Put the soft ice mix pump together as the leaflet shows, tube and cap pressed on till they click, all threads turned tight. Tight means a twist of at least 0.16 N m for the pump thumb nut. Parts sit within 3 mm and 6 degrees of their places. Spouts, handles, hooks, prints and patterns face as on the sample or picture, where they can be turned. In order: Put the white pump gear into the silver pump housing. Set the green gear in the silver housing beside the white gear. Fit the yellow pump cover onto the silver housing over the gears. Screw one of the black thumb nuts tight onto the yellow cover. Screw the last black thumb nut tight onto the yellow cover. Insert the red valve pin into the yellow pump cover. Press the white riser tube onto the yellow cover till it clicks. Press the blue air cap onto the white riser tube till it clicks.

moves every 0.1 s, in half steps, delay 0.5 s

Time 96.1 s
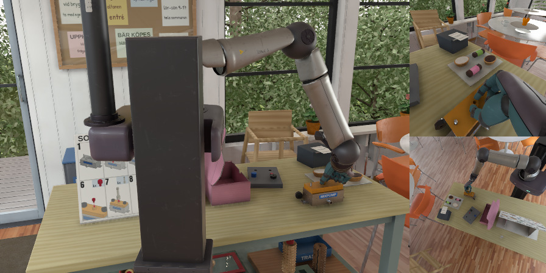C517 R601632540465584541575499566003t516534623i516560623m506544569r490540562l479540556e562512505

hold
Rr500500502
R497482500498496497500m500500502r500500502l500500501
R496460501495490494500
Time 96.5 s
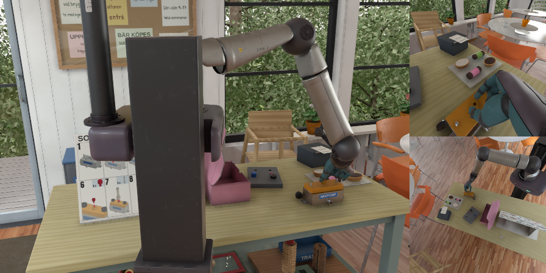C517 R601629540465584541575498566007t516531623i516563624m506544566r490541559l479540554e562509505

R488434504491480492500
R475418504485472491500
R452416510483466488500e456412528
R426424513486462486500
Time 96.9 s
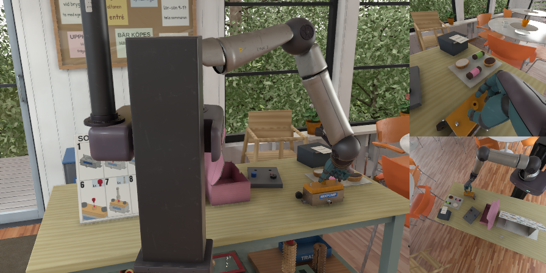C517 R601629540465584541575498566015t515526624i515568625m506543572r490540565l478539559e562509505

R403452519488460484500
R389484522489460483500
R399520521488462479500
R420544518487466474500
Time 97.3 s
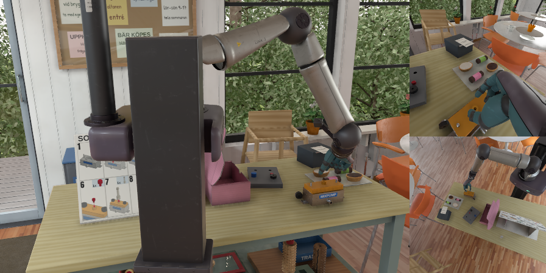C517 R600622541466587536570498572015t515526624i515568625m506543574r490540566l478539559e558500508

R446556512486470470500
R465558507487474467500
R478556505489476463500
R488552504490478462500
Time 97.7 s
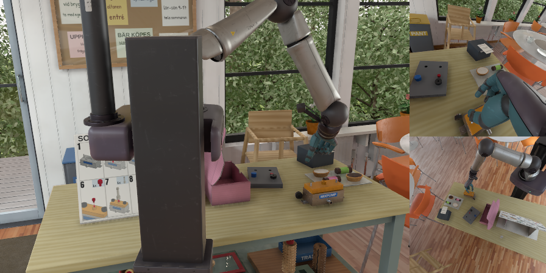C517 R585611543468593518549500587015t515526624i515568625m506543574r490540566l478539559e549487513

R494548502490478462500
R498544501492480461500
R499542498493480459500
R502540499493480459500
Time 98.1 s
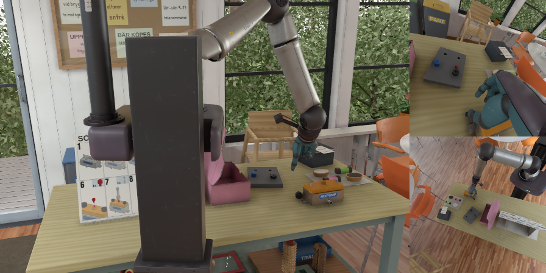C517 R574620545483598506532500595015t515526624i515568625m506543574r490540566l478539559e545488519

R503540498493482459500
R506538498496484460500
R506532498498486466500
R506522498499488473500
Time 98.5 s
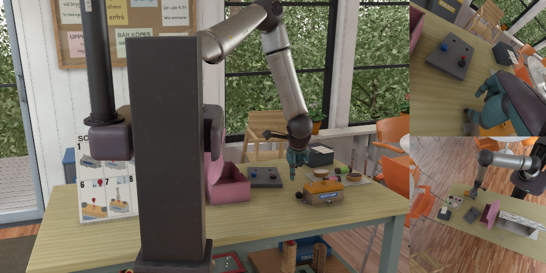C517 R574628546502600500520500598015t515526624i515568625m506543574r490540566l478539559e543494526

R503514498
hold
R500502497500500497500
hold
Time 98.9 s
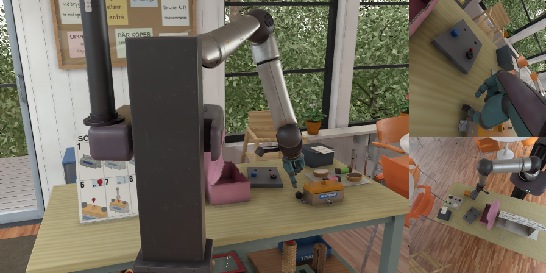C517 R575636546529596498508500600015t515526624i515568625m506543574r490540566l478539559e538503535

hold
R502506499
R506516498
R509524498
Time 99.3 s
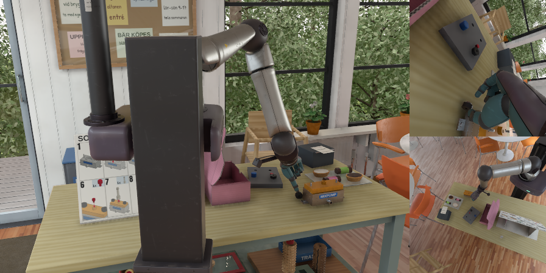C517 R577639546540592499503500600015t515526624i515568625m506543574r490540566l478539559e535509539

R509526495
R509524495
R508522497
R504516499
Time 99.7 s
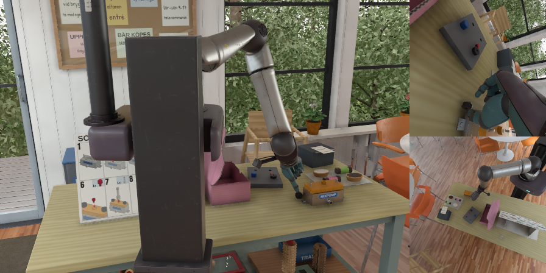C517 R577639546541591499503500600015t515526624i515568625m506543574r490540566l478539559e535509539

hold
hold
hold
Rt500505500i500496500
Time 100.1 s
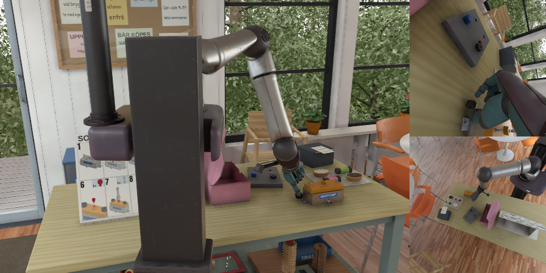C517 R579644546541591499503500600015t515526624i515568625m506543574r490540566l478539559e536514539

hold
Ri500495500
Rt500504500i500495500
Rt499504500i500495500
Ri500495500
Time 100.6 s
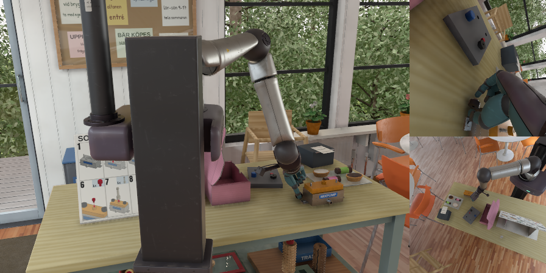C517 R579646546541591499503500600015t515526624i515568625m506543574r490540566l478539559e537516539

Rt500504500i501495500
Rt500502499i500498499
Rt501506498i501494498m500500499r500500499l501500499
Rt501510496i501490496m500500497r500500497l501500497
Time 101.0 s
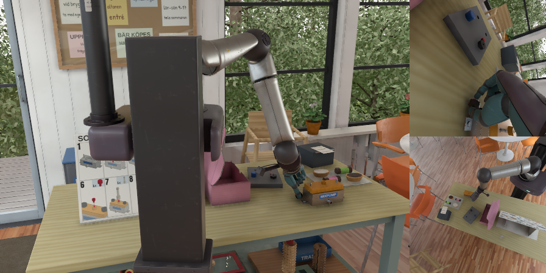C517 R579646546541591499503500600008t515531624i515563625m506543574r490540566l478539559e537516539

Rt502511496i502490496
Ri502489497m500500497r500500497
Rt501511497m500500497r500500497l501501497
Ri501490497m500500497
